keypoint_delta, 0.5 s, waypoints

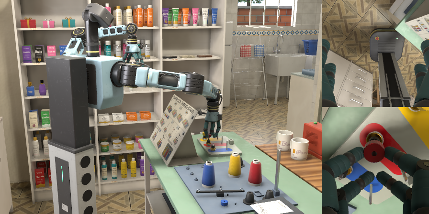R 273 591 1770, 0 100 0, 59 0 81, 22, tips 18 -20 131, 19 18 131, -19 9 128, -19 -9 128. L -169 254 2067, 0 100 0, 77 0 -64, 112, tips 19 66 131, 19 -66 131, -19 -66 131, -19 66 131. Base. Camera 672, 0 24 97, 100 1 0

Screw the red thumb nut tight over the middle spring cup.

R500512500509500512491500488t500507498i500489497m500500500r500501499 L500500500
